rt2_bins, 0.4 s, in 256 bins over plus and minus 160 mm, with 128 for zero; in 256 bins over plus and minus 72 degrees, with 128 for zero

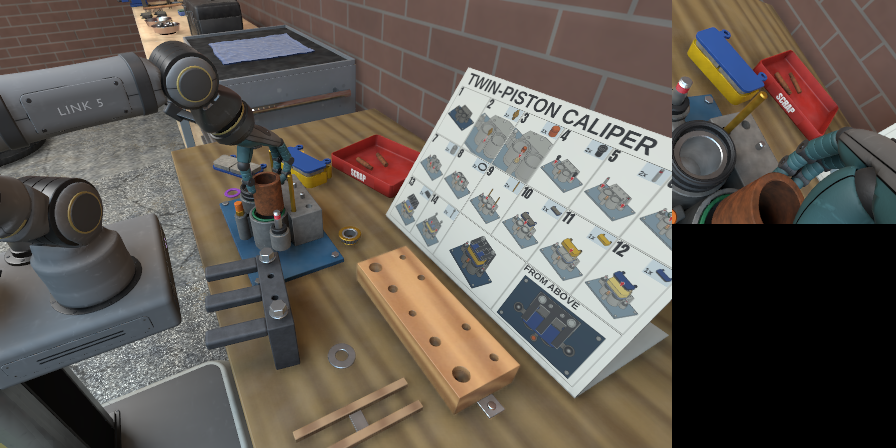R 372 -88 133, -6 -2 -100, 94 33 -6, 40, tips 13 13 105, 21 65 105, 6 66 105. Base. Camera 252 -620 457, 33 72 -62, 90 -44 -3

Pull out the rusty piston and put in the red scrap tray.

0 120 125 123 128 128 128 176 128 128 128 128 128 128 128 128 128 128 128 128
